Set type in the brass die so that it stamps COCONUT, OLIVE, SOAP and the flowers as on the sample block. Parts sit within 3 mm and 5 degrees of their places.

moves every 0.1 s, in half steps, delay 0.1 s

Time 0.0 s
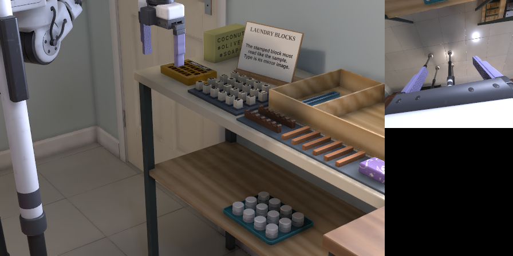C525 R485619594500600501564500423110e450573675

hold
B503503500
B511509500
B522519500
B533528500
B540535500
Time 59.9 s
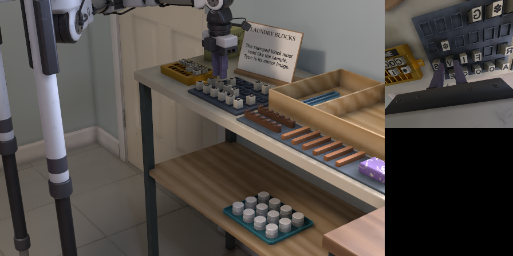C525 R519666692500600500559500419023e439613732

hold
R500500500
hold
R500506500
R499516499
R497524497
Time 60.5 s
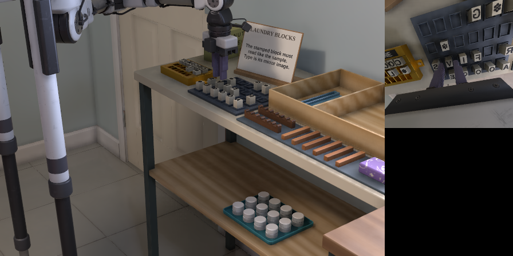C525 R519667692500600500558500419023e439613732

R499522499
R500516500
hold
hold
hold
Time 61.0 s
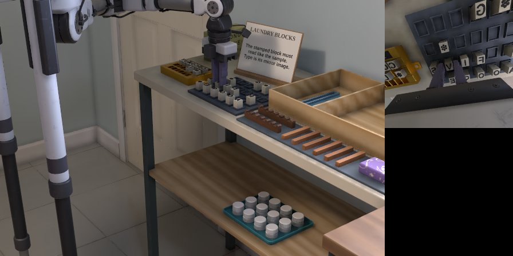C525 R519671692500600500558500419023e439616732

R500500500499500501477
hold
hold
hold
hold
hold
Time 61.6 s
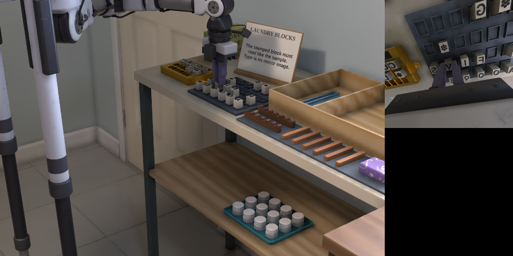C525 R519671692499600500558500418015e439616732

R500488500
R500464500
R496448504
R490446515
R477462535e465488509
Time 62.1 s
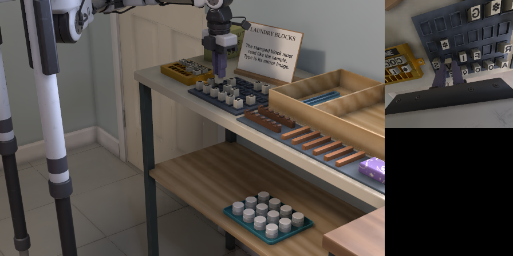C525 R518663692499600500558500418015e439612732

R461482559e441500512
R447496578e417506515
R439500590e410508511
R436502596e408506507
R435502597
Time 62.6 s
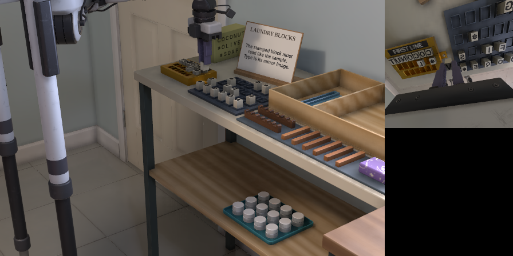C525 R507660710500600499558500418015e424612735

R438504594
R442508587501500499500
R453512571
R468514549
R482512527
